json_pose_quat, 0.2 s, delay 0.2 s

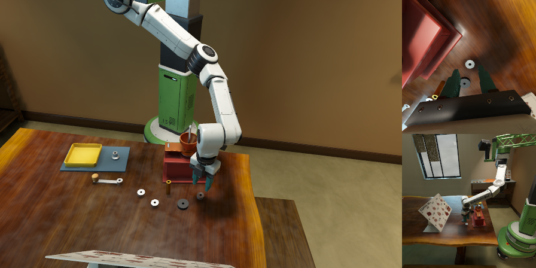R 529 511 77, 0 0 -100, 5 100 0, 42. Base. Camera 1128 752 800, -72 -33 -61, -49 87 11
{"arm": {"position": [0.529, 0.511, 0.077], "rotation": [0.001, -0.025, -1.000, -0.002], "gripper": 0.042}, "base": [0.000, 0.000, 0.000]}

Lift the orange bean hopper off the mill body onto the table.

{"arm": {"position": [0.508, 0.480, 0.171], "rotation": [0.000, 0.102, -0.995, 0.001], "gripper": 0.088}}
